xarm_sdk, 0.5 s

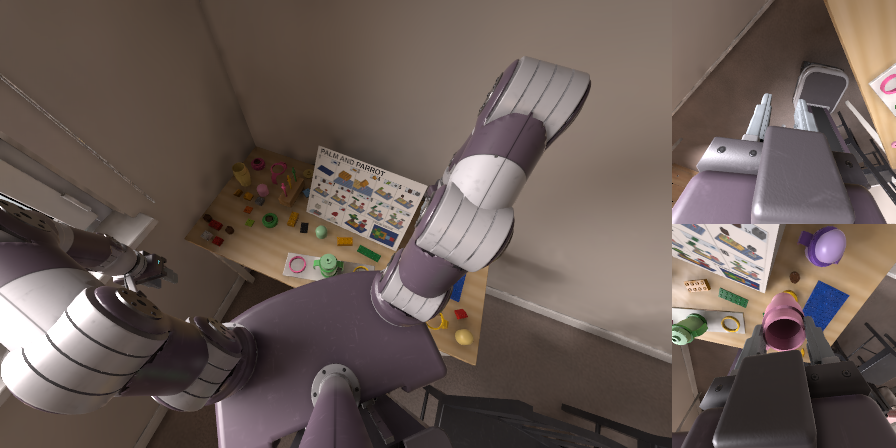R 267 -433 280, 0 -2 -100, -21 -98 2, 55. L 329 382 245, 0 0 -100, 0 -100 0, 35. Base. Camera 2 -21 936, 44 -15 -89, -32 -95 0
right.set_servo_cartesian([266.9, -432.6, 279.9, 179.0, -0.2, -11.9])
right.set_gripper_position(497)
left.set_servo_cartesian([329.0, 382.5, 245.1, 179.7, 0.2, 0.2])
left.set_gripper_position(315)
base.move(0.0, 0.0, 0.0)

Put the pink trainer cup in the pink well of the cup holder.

right.set_servo_cartesian([281.4, -283.7, 270.7, 179.7, -0.1, -11.9])
right.set_gripper_position(407)
left.set_servo_cartesian([329.1, 382.9, 244.5, 179.7, 0.2, 0.2])
base.move(0.0, 0.2, 0.0)
